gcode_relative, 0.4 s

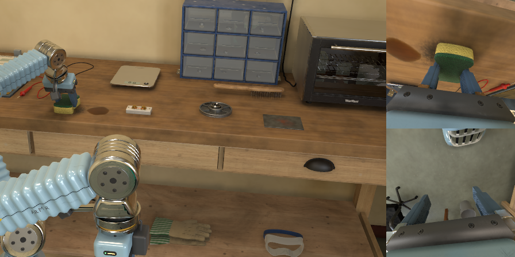R 424 -203 957, 0 0 -100, 0 100 0, 94. L 44 648 886, 0 46 -89, -100 0 0, 45. Camera 563 -741 1520, -5 89 -45, 100 8 5

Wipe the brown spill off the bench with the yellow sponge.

T2 G91 G1 X9.2 Y-0.4 Z0.3 A0.0 B0.0 C0.0 S42.8
